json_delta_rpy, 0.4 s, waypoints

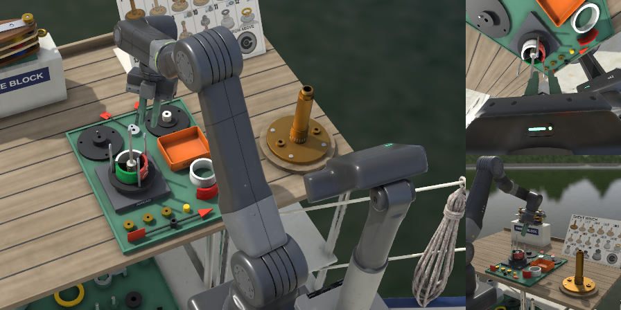R 579 38 220, -25 23 -94, -66 -75 -1, 19. Base. Camera -602 515 1580, 56 -34 -76, -46 -89 6

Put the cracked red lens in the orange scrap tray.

{"arm": {"position": {"x": -24.6, "y": 19.0, "z": -1.9}, "rotation": {"roll": 0.0, "pitch": 0.1, "yaw": 2.5}}, "base": {"forward": 0.0, "left": -0.1, "turn_left": 0.0}}
